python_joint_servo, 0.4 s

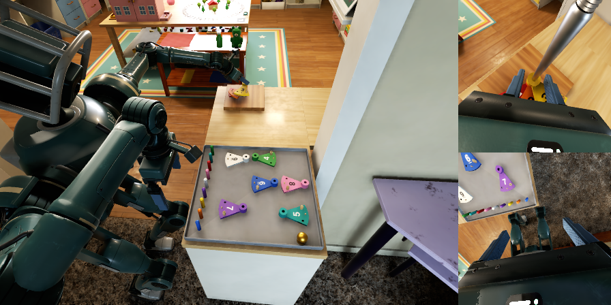R joints 129 38 -93 114 -53 97 -103, 332 -119 317, 0 0 -100, 0 -100 0, 110. L joints 65 92 -76 86 -117 42 42, 469 678 117, 58 40 -71, 56 -83 -1, 40. Torso joints 302. Base. Camera 527 -451 801, -9 67 -74, 99 9 -4
right.servo_j([2.254, 0.666, -1.625, 1.984, -0.928, 1.690, -1.798])
right.gripper.move(0.110)
left.servo_j([1.136, 1.614, -1.319, 1.494, -2.041, 0.739, 0.735])
left.gripper.move(0.040)
torso.move(0.302)
base.move(0.000, 0.000, 0.000)

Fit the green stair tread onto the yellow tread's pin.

right.servo_j([2.253, 0.666, -1.625, 1.983, -0.929, 1.690, -1.799])
left.servo_j([1.156, 1.740, -1.269, 1.735, -2.074, 0.862, 0.836])
left.gripper.move(0.052)
